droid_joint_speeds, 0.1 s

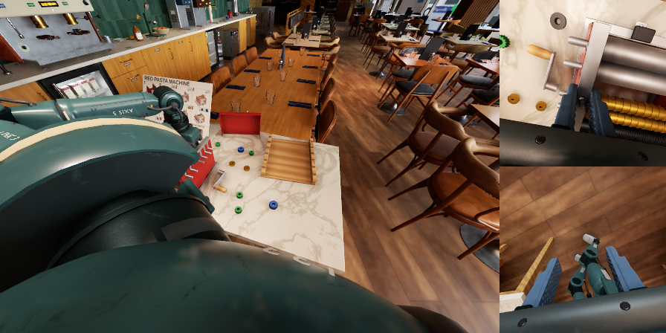R joints 75 107 -68 131 -81 95 -100, 255 -425 253, -3 0 -100, -82 -57 3, 59. L joints 90 120 -99 119 -94 80 29, 215 531 160, 3 0 -100, -49 87 -2, 15. Torso joints 488. Base. Head 48 46. Camera 82 60 567, 46 52 -72, 75 -66 0

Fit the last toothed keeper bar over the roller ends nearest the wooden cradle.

[0.00, -0.01, 0.00, -0.01, 0.00, 0.00, 0.00, 0.47, 0.00, -0.04, 0.00, 0.01, 0.00, 0.00, 0.04, 1.00, 0.000, 0.000, 0.000, 0.00, 0.00, 0.00]
